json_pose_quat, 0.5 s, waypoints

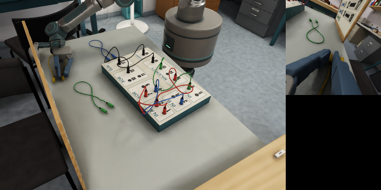R 811 225 779, 9 92 -38, 99 -5 11, 10. Base. Camera 759 1055 1402, -28 -66 -70, -93 36 3
{"arm": {"position": [0.811, 0.225, 0.779], "rotation": [0.347, -0.581, -0.594, -0.434], "gripper": 0.010}, "base": [0.000, 0.000, 0.000]}

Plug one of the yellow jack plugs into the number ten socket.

{"arm": {"position": [0.791, 0.237, 0.890], "rotation": [0.238, -0.620, -0.653, -0.363], "gripper": 0.000}}
